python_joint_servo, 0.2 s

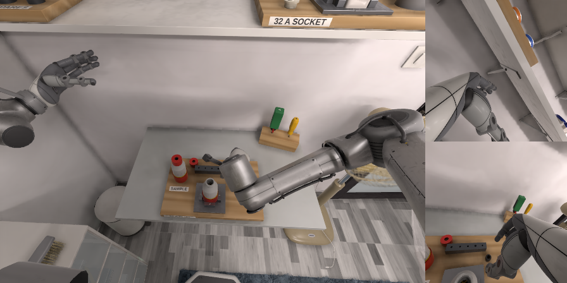R joints 68 32 -107 121 19 -88 152, 522 -1 200, 12 27 -96, 90 -43 -1, 35, tips 13 14 134, 17 83 136, 7 47 80, -11 43 71. L joints -57 128 16 121 104 60 86, 584 396 540, 43 -90 10, -90 -43 -3, 104, tips 9 10 133, 25 -112 135, 7 -113 135, -11 -113 131. Torso joints 919. Camera 132 11 817, 63 7 -77, 11 -99 0
right.servo_j([1.193, 0.554, -1.861, 2.111, 0.327, -1.542, 2.652])
right.gripper.move(0.035)
right.move_thumb(0.013, 0.014, 0.134)
right.move_index(0.017, 0.083, 0.136)
right.move_middle(0.007, 0.047, 0.080)
right.move_ring(-0.011, 0.043, 0.071)
left.servo_j([-1.000, 2.232, 0.276, 2.115, 1.818, 1.054, 1.503])
left.gripper.move(0.104)
left.move_thumb(0.009, 0.010, 0.133)
left.move_index(0.025, -0.112, 0.135)
left.move_middle(0.007, -0.113, 0.135)
left.move_ring(-0.011, -0.113, 0.131)
torso.move(0.919)

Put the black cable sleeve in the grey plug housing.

right.servo_j([1.085, 0.648, -1.859, 2.046, 0.113, -1.362, 2.635])
right.gripper.move(0.024)
right.move_thumb(0.015, 0.023, 0.134)
right.move_index(0.017, 0.078, 0.135)
right.move_middle(0.006, 0.047, 0.080)
left.servo_j([-1.005, 2.233, 0.277, 2.113, 1.817, 1.058, 1.505])
